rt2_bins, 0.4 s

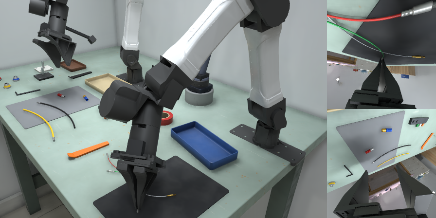R 333 -343 924, 46 33 -82, -11 94 32, 75. L 466 257 815, 56 40 -73, -56 83 2, 3. Camera 701 591 1241, -59 -66 -47, -74 67 0

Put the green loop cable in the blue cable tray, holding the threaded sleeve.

0 128 128 128 128 128 128 0 133 127 163 127 124 128 255
